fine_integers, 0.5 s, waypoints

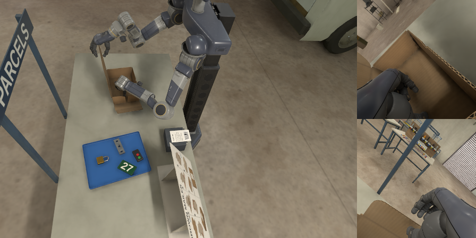R 540 29 317, 20 2 -98, 97 14 20, 26, tips 15 26 125, 21 67 126, 4 67 125, -13 67 122, -27 70 110. L 431 46 18, 5 0 -100, -5 100 0, 27, tips 15 -18 125, 15 -76 126, 6 -44 74, -10 -41 66, -22 -39 60. Base. Camera 408 1045 1117, -22 -55 -80, -97 18 15
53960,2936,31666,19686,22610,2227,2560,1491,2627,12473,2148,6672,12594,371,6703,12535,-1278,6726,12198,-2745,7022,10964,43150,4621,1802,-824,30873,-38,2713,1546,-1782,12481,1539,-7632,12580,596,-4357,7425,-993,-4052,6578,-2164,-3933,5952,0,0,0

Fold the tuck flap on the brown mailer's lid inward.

53763,2973,29666,19679,22610,2273,600,1503,3618,12474,2148,5346,12602,372,5747,12537,-1278,5578,12201,-2755,5968,10965,42953,4658,802,-812,29680,8,2823,1438,-1786,12380,1406,-8072,12557,592,-4351,7410,-993,-4044,6515,-2113,-3948,5869,-62,-20,-1
